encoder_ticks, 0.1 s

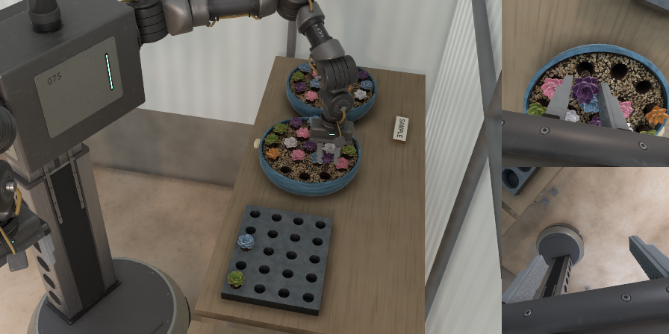R joints -28 142 36 97 -78 43 131, 481 -411 485, 0 0 -100, 0 -100 0, 110. L joints 100 56 -128 90 -61 6 66, 498 488 129, -1 0 -100, -84 -54 1, 34. Torso joints 817. Base. Camera 1128 -640 1289, -45 57 -69, 77 64 2
1727,3666,2457,3151,1159,2538,3538,110,3186,2682,597,3069,1355,2118,2803,34,817,0,0,2048

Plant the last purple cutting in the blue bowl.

1726,3663,2460,3153,1157,2535,3539,110,3108,2680,647,3037,1370,2089,2782,32,818,0,0,2048
